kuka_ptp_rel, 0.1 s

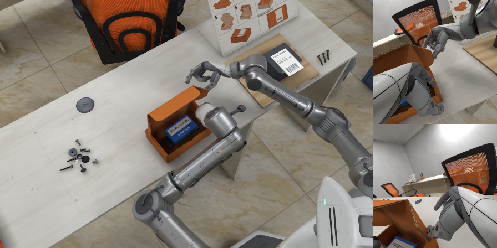R joints 43 32 -24 95 69 -49 41, 748 -66 124, -5 82 -57, 97 18 18, 27, tips 14 22 133, 16 84 135, 7 47 80, -11 43 71. L joints 57 21 -53 114 33 -101 91, 602 -57 88, -7 -25 -96, -99 -10 10, 30, tips 13 -18 134, 16 -81 136, 7 -47 80, -11 -44 71. Torso joints 575. Base. Camera 95 367 1302, 40 -24 -88, -53 -85 -1

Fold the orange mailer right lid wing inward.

R: PTP_REL {A1 -1.62, A2 -1.16, A3 0.09, A4 2.73, A5 -5.78, A6 0.95, A7 3.55}
R: GRIP(32.5)
R: SET_thumb({thumb_x 0.1, thumb_y -1.3, thumb_z -0.1})
L: GRIP(33.3)
